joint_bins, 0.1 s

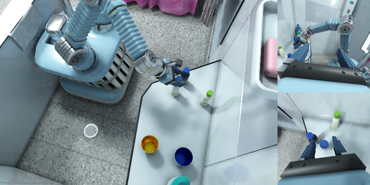R joints 123 -49 91 109 86 53 88, 611 -214 161, 64 27 -72, 39 -92 -1, 56. L joints 16 6 10 106 61 95 67, 404 110 367, -17 -98 -7, -99 17 0, 94. Torso joints 191. Camera 585 -676 955, -15 39 -91, 96 29 -3

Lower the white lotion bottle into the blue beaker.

128 128 128 128 128 128 128 44 128 128 128 128 128 128 128 255 128
